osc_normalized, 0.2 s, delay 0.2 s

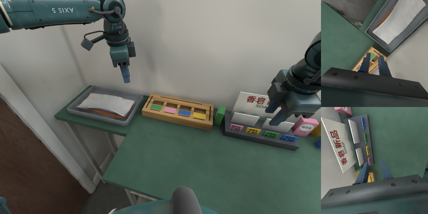R 446 -264 184, 20 -8 -98, -98 3 -20, 32. L 548 193 214, 10 -2 -100, 95 31 8, 23. Base. Head 8 42. Camera 112 11 480, 74 10 -67, 14 -99 0

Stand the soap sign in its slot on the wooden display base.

[0.000, 0.000, 0.000, 0.000, 0.000, 0.000, 0.41, 0.000, 0.000, 0.000, 0.000, 0.000, 0.000, 0.58, -0.035, -0.123, -0.079, 0.000, 0.000]
